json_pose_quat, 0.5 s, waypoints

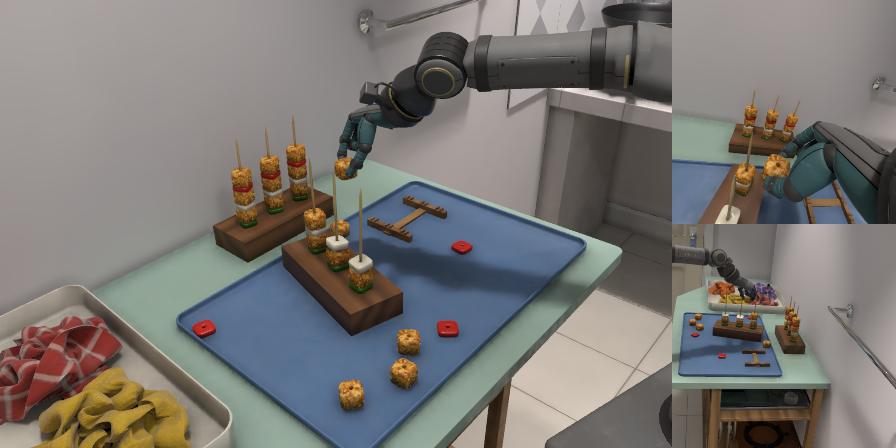R 563 217 192, 10 44 -89, 98 -20 1, 14, tips 13 20 104, 14 56 105, 6 38 53. Base. Camera -141 634 578, 75 -42 -51, -51 -86 -5
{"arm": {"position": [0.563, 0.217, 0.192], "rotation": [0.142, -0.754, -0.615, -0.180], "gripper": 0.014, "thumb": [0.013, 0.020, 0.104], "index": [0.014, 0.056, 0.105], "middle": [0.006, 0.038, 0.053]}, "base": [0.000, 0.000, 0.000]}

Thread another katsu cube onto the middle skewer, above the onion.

{"arm": {"position": [0.545, 0.243, 0.244], "rotation": [0.172, -0.687, -0.685, -0.172], "gripper": 0.000, "thumb": [0.015, 0.032, 0.102], "index": [0.014, 0.045, 0.103], "middle": [0.006, 0.037, 0.053]}}
